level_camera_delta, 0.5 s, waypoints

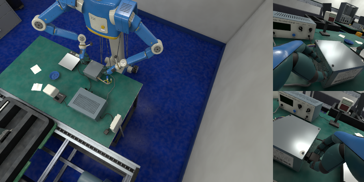R -417 1231 816, 32 93 -18, -47 -1 -88, 24, tips 15 26 124, 20 65 125, 4 66 125. L -253 1234 733, -73 57 37, 45 0 89, 20, tips 15 -23 125, 15 -72 126, 7 -44 72. Base. Camera 1297, 4 92 39, 100 -5 0

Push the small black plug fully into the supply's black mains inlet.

R504501501500500500485t505525492i500484495m501489496 L500500500500500500501t500500500i500499499m500501502 B500500500
